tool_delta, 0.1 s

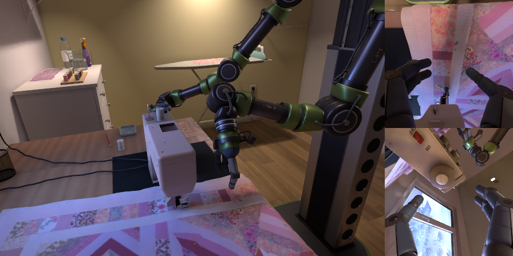R -165 360 955, 14 -22 -97, 78 -58 24, 100, tips 0 -59 145, 12 58 146, -12 57 146. L 87 429 600, 0 100 -1, 19 -1 -98, 64, tips 0 41 140, 12 -40 141, -12 -40 141. Camera 515, -2 40 91, 100 4 0

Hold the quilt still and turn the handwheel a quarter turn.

done
